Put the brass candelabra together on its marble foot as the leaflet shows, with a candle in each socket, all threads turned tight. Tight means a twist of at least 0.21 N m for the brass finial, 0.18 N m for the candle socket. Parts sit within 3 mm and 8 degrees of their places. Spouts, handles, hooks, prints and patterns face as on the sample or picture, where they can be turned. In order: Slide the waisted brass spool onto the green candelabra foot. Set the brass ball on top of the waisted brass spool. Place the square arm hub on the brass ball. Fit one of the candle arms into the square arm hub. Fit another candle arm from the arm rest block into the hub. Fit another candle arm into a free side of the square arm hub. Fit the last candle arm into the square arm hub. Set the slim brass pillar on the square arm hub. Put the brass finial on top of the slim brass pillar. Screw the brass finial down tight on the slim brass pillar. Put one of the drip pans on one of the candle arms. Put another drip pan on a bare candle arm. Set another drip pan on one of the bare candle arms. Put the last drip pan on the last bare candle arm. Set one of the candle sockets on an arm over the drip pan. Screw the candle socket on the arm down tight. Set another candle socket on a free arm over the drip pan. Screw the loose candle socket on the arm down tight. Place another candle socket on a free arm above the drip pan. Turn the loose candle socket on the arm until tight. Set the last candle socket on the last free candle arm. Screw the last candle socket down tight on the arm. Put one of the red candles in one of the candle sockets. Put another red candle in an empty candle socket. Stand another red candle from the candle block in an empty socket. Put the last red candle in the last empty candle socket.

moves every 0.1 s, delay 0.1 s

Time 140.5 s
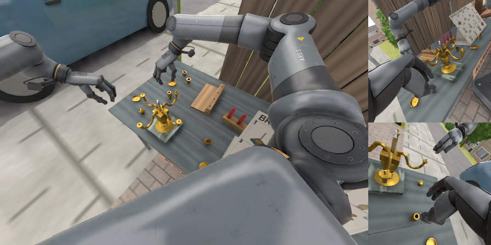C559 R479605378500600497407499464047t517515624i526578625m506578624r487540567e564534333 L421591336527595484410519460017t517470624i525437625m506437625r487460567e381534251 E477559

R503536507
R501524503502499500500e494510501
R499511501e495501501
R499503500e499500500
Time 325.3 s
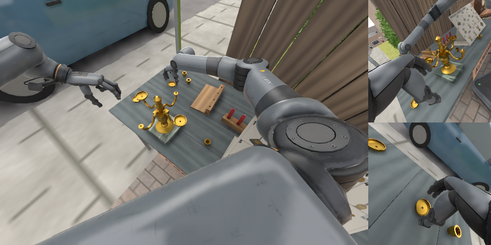C559 R481634413500600499420500561067t517505624i527588625m506589625r487540567e554560332 L422591335527595485410519461068t517495624i527412625m506412625r487460566e380539250 E477559

R500516500
R500510500
hold
hold
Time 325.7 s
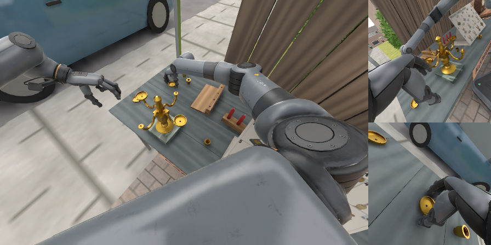C559 R481640413499600500420500561067t517505624i527588625m506588625r487540567e550563331 L422591335527595485410519461068t517495624i527412625m506412625r487460566e380539250 E477559

hold
Rt500504500i499495500m500495500
hold
Ri500495500
Rt500504500i500495500m500495500
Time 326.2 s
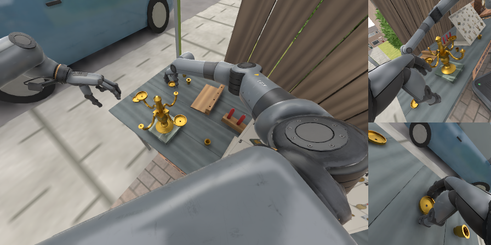C559 R481640413499600500420500561061t517507624i527584625m506585625r487540567e551563331 L422591335527595485410519461068t517495624i527412625m506412625r487460566e380539250 E477559

Ri500495500m500495500
Rt500504500i500495500m500495500
Rt500504500i500495500m500495500
Ri500495500m500495500
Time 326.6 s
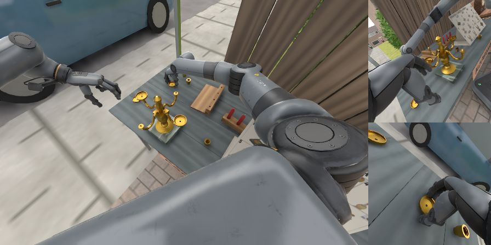C559 R481640413500600500421500561053t517510624i526579625m506580625r487540567e550563331 L422591335527595485410519461068t517495624i527412625m506412625r487460566e380539250 E477559

Rt500504500i500495500m500495500
Rt500504500i500495500m500495500
Rt500505500i500495500m500495500
Rt499500500i500500499m500495500
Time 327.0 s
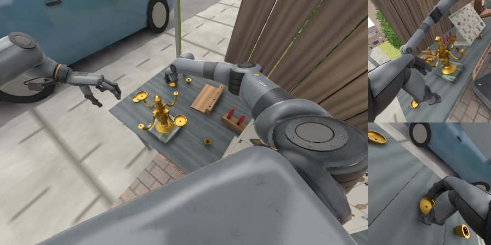C559 R481640413499600500421500561046t517512624i526574625m506574625r487540567e550563331 L422591335527595485410519461068t517495624i527412625m506412625r487460566e380539250 E477559

Rt500503500i500498500m500499500
Rt500507499i500497499m500498499r500500499
Rt501512499i500495500m500497499r500500497
Ri500495499m500496498
Rt501512499i499493499m500494498r500500497
Rt501512499r500500497
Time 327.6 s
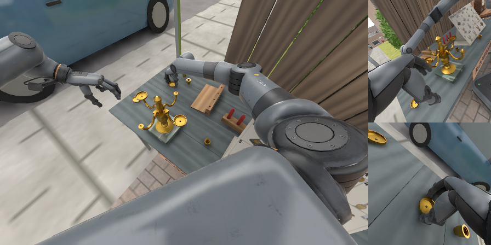C559 R481640413500600500421500561044t517513624i526574625m506573625r487540564e550563331 L422591335527595485410519461068t517495624i527412625m506412625r487460566e380539250 E477559

Rr500500497
Rr500500497
hold
R499494500m500495499r500501497
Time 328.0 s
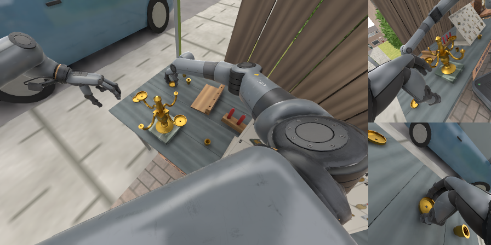C559 R481640413500600500421500561044t517513624i526573625m506573624r487540561e550563331 L422591335527595485410519461068t517495624i527412625m506412625r487460566e380539250 E477559

R498482501500499500500
R495466503500498500500
R491453504500496500500r500501498
R488446502500493500500e498475506
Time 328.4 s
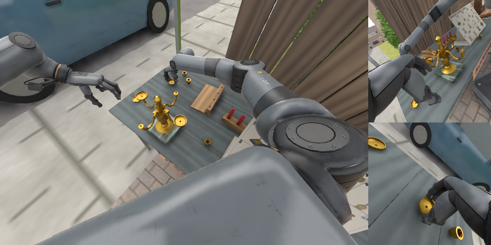C559 R480633413500600499420500560044t517513624i526573625m506573624r487541558e552560332 L422591335527595485410519461068t517495624i527412625m506412625r487460566e380539250 E477559

R488445497500491500500e501475505
R491446488499489501500e509476504
R494448480499486501500
R498452472499484500500
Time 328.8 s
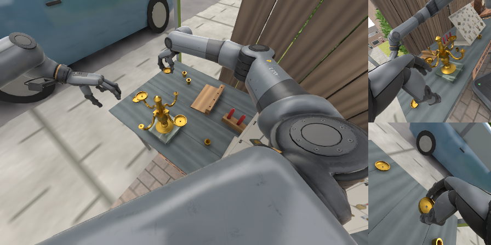C559 R475610412499600499413500549044t517513624i526573625m506573624r487542556e554550334 L422592335527595485410519461068t517495624i527412625m506412625r487460566e381539250 E477559

R501457464499482500500
R505465458499481500500
R508471453499481500500e529487494
R511478450499481500500e531488492
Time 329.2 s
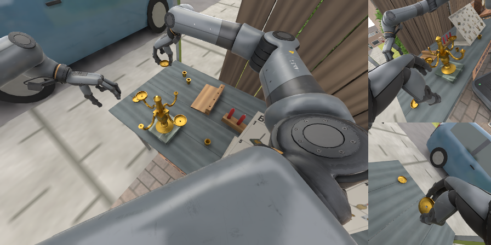C559 R475591397499600499403499525044t517513624i526573625m506573624r487542556e564543333 L422591335527595485410519461068t517495624i527412625m506412625r487460566e380539250 E477559

R513483449499480500500e529492490
R515490447498480500500e527495490
R516494447498480500500e526496489
R518499447498480500500e526498487
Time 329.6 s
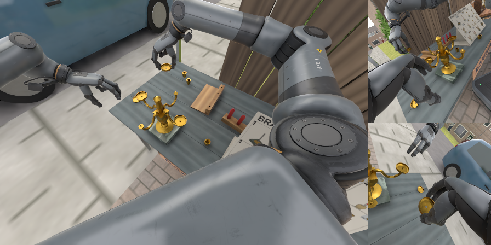C559 R480583376499600499400499496044t517513624i526573625m506573624r486542556e577539329 L422591335527595485410519461068t517495624i527412625m506412625r487460566e380539250 E477559

R520503448498480500500e525498486
R520507455498483500500e521497487
R518509468498487500500
R513508481498491500500
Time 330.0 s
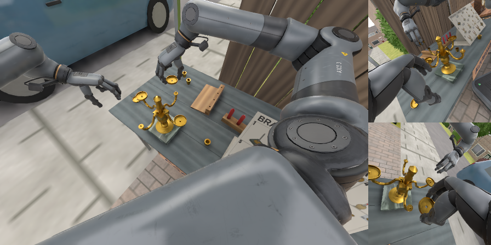C559 R488583355500600498405499469044t517513624i526573625m506573624r487542556e587537323 L422591335527595485410519461068t517495624i527412625m506412625r487460566e380538250 E477559

R506505492
hold
hold
hold
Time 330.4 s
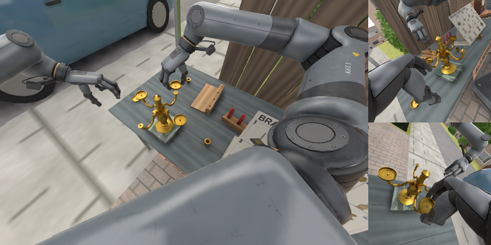C559 R491585349500600497408498461044t517513624i526573625m506573624r487542556e590536321 L422590335527595485410519461068t517495624i527412625m506412625r487460566e380538250 E477559

R499507500500500499500
R499514501499500499500
R499516501
R499515500
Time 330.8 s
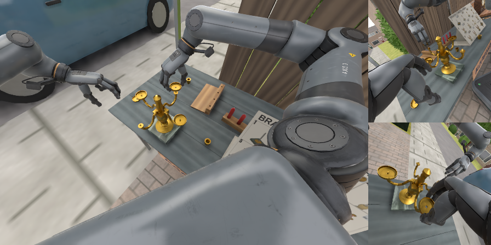C559 R491588350501600496408499461044t517513624i526573625m506573624r487542556e589538321 L422590335527595485410519461068t517495624i527412625m506412625r487460566e380538250 E477559

R499511500
R499507499
R500503499
hold
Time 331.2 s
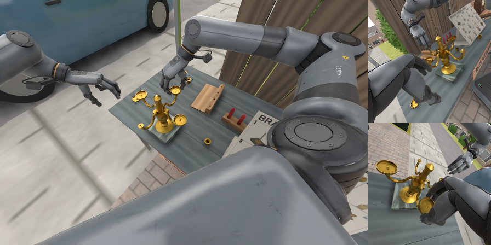C559 R491593350501600495408499461044t517513624i526573625m506573624r487542556e589540322 L422590335527595485410519461068t517495624i527412625m506412625r487460566e380538250 E477559

hold
R500500500
hold
R500502500
R500504500
hold
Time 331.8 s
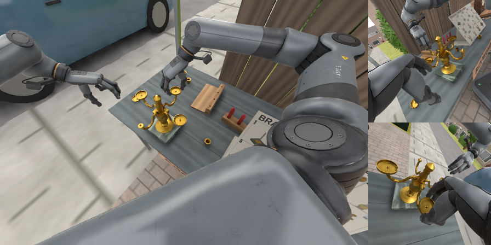C559 R491593350501600495408499461044t517513624i526573625m506573624r487542556e589540322 L422590335527595485410519461068t517495624i527412625m506412625r487460566e380538250 E477559

R500501500
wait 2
Rt501506500i500497500m500497500
Rt500501500i500500501m500499500
Rt500499500i500501500m500501500
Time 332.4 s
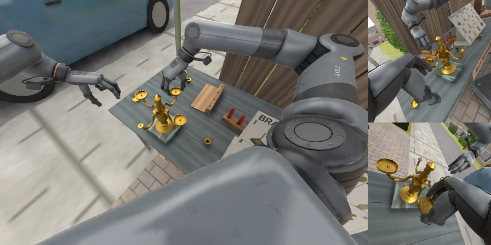C559 R491594350501600495408499461044t517513624i526574625m506573625r487542556e589540322 L422590335527595485410519461068t517495624i527412625m506412625r487460566e380538250 E477559

Rt500498500i500502500m500502500
Rt500498500m500503500
Rt500497500i500503500m500503500
Rt500493500i501510500m500511500r500499504
